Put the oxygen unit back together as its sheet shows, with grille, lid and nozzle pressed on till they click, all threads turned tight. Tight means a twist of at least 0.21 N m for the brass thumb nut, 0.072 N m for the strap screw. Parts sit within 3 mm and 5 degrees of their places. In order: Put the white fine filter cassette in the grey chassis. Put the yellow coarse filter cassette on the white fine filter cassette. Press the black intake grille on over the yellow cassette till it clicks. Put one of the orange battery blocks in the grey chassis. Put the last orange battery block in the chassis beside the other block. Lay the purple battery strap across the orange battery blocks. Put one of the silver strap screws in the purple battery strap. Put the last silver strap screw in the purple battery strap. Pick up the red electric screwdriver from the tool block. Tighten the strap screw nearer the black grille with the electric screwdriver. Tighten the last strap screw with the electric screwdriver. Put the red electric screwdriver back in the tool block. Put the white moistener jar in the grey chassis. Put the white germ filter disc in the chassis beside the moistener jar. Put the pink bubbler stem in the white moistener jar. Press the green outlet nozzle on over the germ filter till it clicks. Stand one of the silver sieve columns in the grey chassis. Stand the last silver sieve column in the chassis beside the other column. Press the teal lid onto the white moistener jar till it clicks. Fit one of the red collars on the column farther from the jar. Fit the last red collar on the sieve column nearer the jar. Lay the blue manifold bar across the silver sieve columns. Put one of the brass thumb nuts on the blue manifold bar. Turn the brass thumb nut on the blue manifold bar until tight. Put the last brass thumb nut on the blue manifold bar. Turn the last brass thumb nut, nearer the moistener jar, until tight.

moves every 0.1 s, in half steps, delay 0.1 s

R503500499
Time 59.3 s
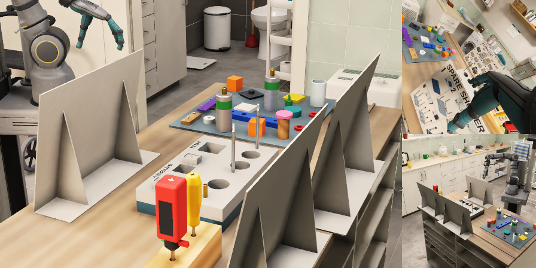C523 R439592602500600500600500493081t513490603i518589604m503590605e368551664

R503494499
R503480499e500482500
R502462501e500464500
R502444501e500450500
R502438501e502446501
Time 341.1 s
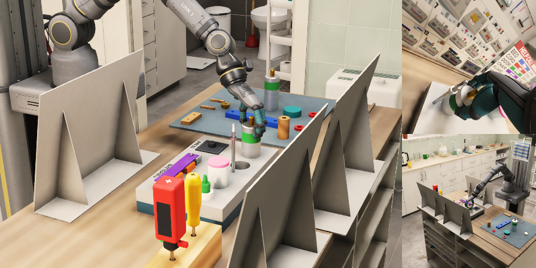C523 R529641587501600501556500417040t513513605i520565606m505565605e455554644

hold
R500500500t501513498i499493499m500494499
Rt500504500i499497500m500498500
Rt500499500i500501500m500501500
Rt500499500i500501500m500501500
Rt500498500i500502500m500502500
Rt500498500i500502500m500502500
Rt500496500i500505500m500505500
Rt500497500i500504500m500504500
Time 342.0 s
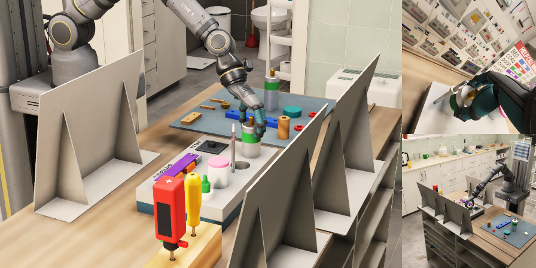C523 R530641588501600501556500417046t513510605i520568606m506568606e455554644

hold
hold
R499496497
R499476497
R500454500t500497500i500503500m500503500
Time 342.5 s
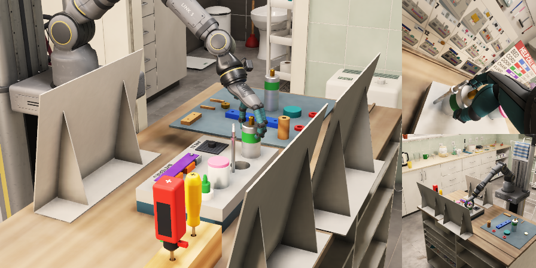C523 R529640588501600501556500417052t513507605i520572606m506571606e455554644

R502428501
R505414508500496500500
R518422541502490501500
R533440581502480501500
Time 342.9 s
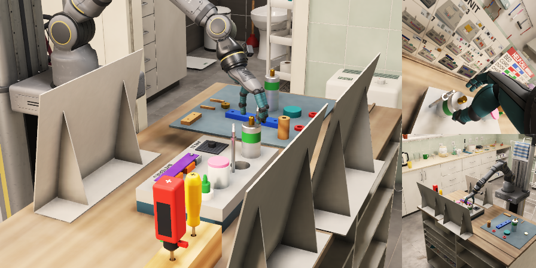C523 R530629588501600501557500418057t513505605i520574606m506574606e452550645

R544462613500474500500
R547478628500472500500
R546488636499472502500
R544494637499474502500
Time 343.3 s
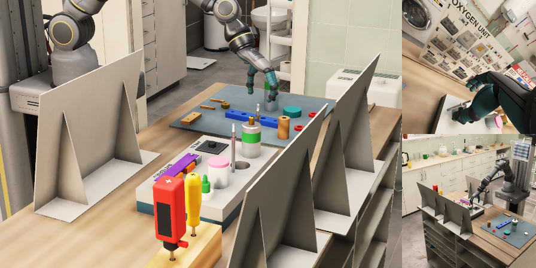C523 R537623606501600501568500426057t513505605i520574606m506574605e450547650

R540498640500476500500
R536500640500478500500
R533502641500478500500e505500536
R531504643500478500500
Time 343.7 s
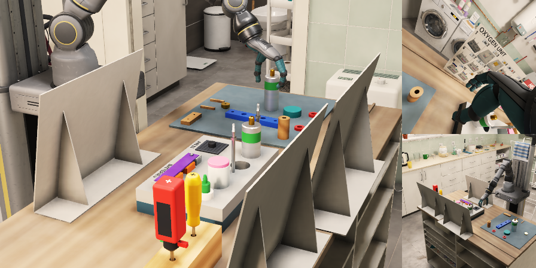C523 R543623629500600501577500436057t513505605i520574606m506574605e450546657

R529504642500480500500
R526504643500482500500
R523506642500484500500
R520508643500484500500
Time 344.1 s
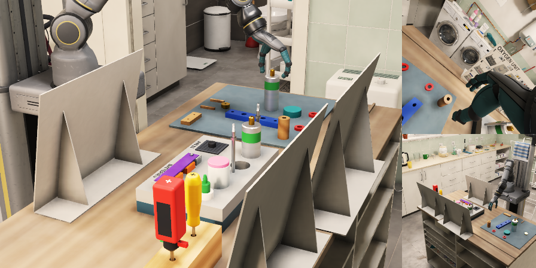C523 R548624652500600500584500445057t513505605i520574606m506574605e452547664

R518508644500486500500
R516510643500486500500
R511512644500488500500
R508516640500490500500
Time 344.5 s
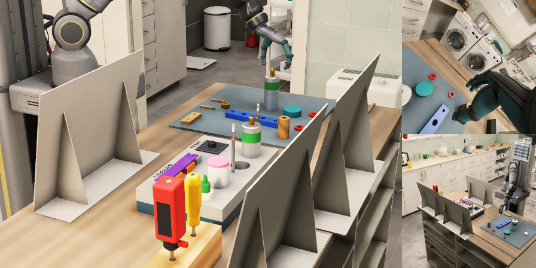C523 R551625676500600500588500452057t513505605i520574606m506574605e454550672

R504520628500492500500
R501524608
R499526575
R498528544503498499500
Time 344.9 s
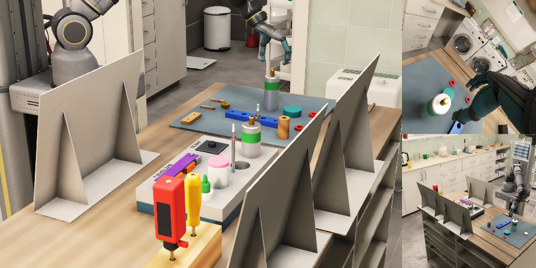C523 R552629696499600500590500456057t513505605i520574606m506574605e457555681

R498522521
R500518506
hold
hold
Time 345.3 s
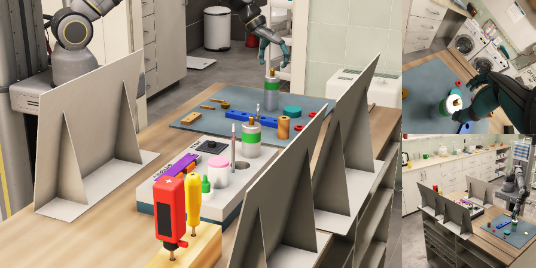C523 R552632701500600501590500456057t513505605i520574606m506574605e458558684

hold
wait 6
R499512497498500499500
R497524497
R497536497
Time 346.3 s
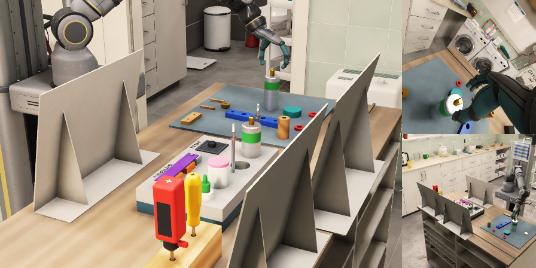C523 R552633700500600500590500456057t513505605i520574606m506574605e458558684

R497540497
R499540497
R501540498
R499540497
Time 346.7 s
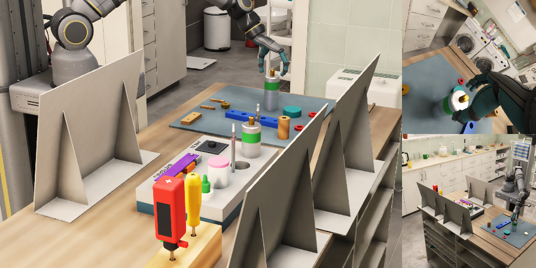C523 R552639700500600500590500456057t513505605i520574606m506574605e459560685

R499536497
R499524497
R499514497
R501504498500498500500
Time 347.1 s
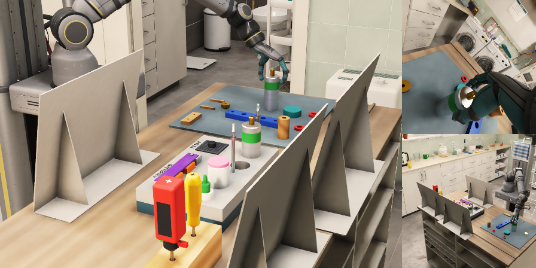C523 R552645700500600500590500456057t513505605i520574606m506574605e460563686

Rt500502500i500499500m500497500
Rt500504500i500497500m500495500
Rm500495500
Rt500504500i500496500m500495500
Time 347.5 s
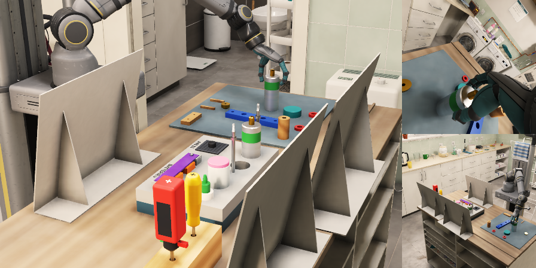C523 R552646700500600500590500457054t513506605i520573606m506572606e461563686

Rt500504500i500496500m500495500
Ri500496500m500495500
Rt500504500i500496500m500494500
Rt500499500i500495500m500499500
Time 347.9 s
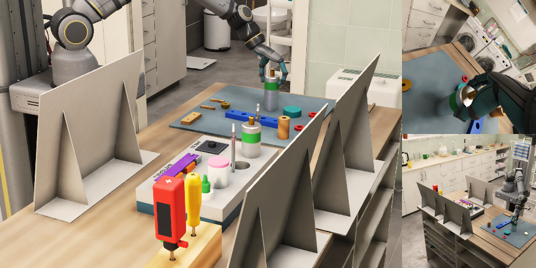C523 R552646700500600500590500457045t513510605i520569606m506566606e461563686

Ri500494500
Ri500494500
Rt500504499i500499499m500497499
Rt500512499i499497499m500494499
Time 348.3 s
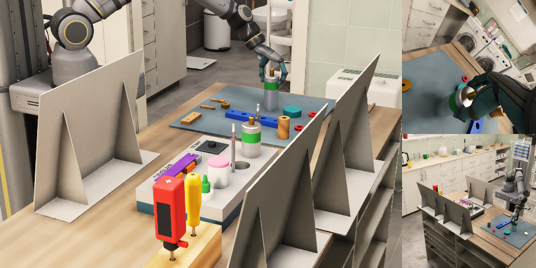C523 R552646700500600500590500457043t513509605i520564606m506565606e461563686

Rt501518498i499494499m500492498
Rt501517498i499492499m500492498
Rt501515498
Rt500512498i499493499
hold
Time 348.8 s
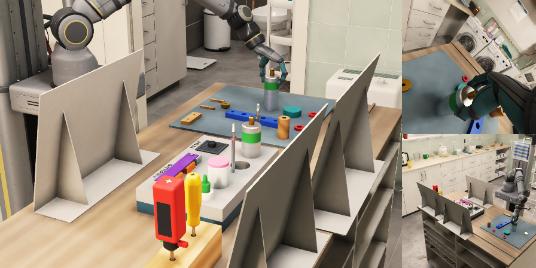C523 R552646700500600500590500457040t513511604i520564605m506564605e461563686

hold
R499472497m500493498
R498442495
R497404486t501513498
R494380470
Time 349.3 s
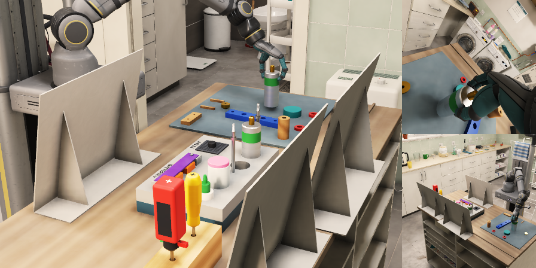C523 R552641700500600500590500457040t513511604i520564605m506564605e460562686

R493372446t502515498i499493499m499492498
R489378423t502517498i499492499m499491498
R486396398499502502500i499491498
R481412381
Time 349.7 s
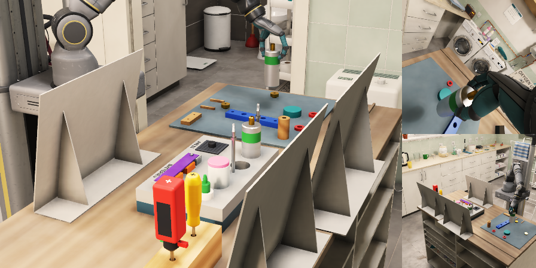C523 R551622691500600500590500457040t513511604i520564605m505563605e455552679

R477428369499504502500t501517497
R476440362500504500500
R475450360500506500500
R474456357500508500500
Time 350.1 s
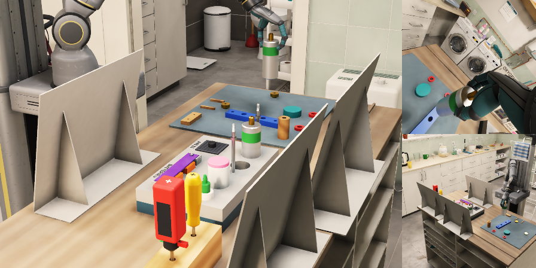C523 R547610670500600500589500455040t513511605i520563605m505563605e448544670

R472460356500510500500
R470464356500512500500
R470466356500512500500
R468468355499514502500
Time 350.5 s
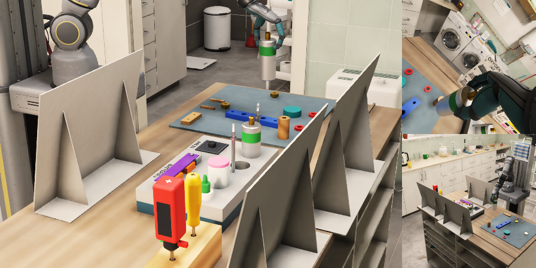C523 R543604647500600500587500450040t514511605i520563605m505563605e443540663

R468470355499516502500
R466472354500518500500t500518497i499492499
R464474353500520500500
R462476353500520500500
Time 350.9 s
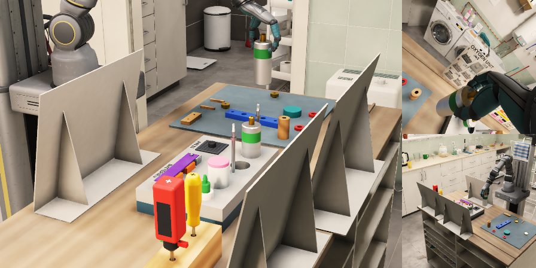C523 R538600624500600500582500443040t513511605i520563605m505563605e440539657

R462480355500522500500
R459486356500524500500
R457498357500528500500
R456512359500530500500
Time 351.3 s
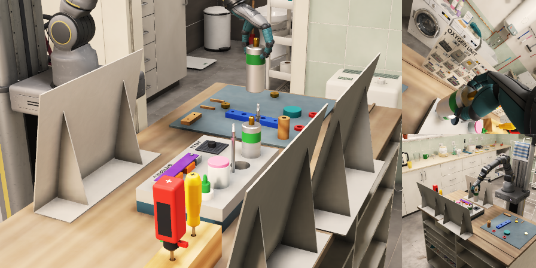C523 R532597600499600500574501433040t513511604i520563605m505563606e440540650

R459538368500530500500
R462566382498530499500
R469596409498524499500
R476618435498518499500
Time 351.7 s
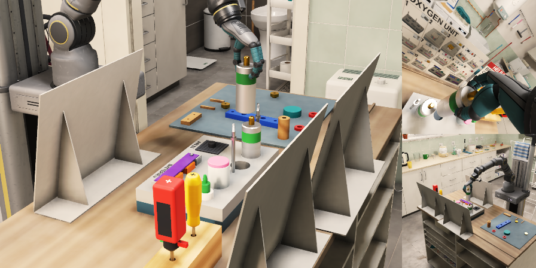C523 R525604579499600500562501421040t513511604i520563605m505563606e443544644

R483622461500512500500
R490614481
R495588492
R497564497
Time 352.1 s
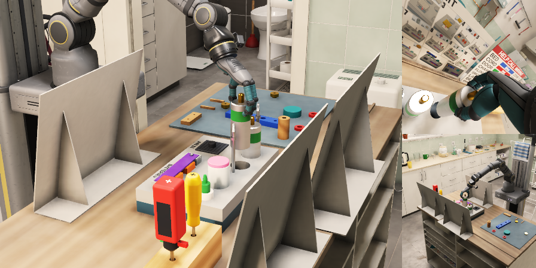C523 R523623573499600500556501417040t513511604i520563605m505563606e448549640

R498540499
R498524499
R500510500
hold
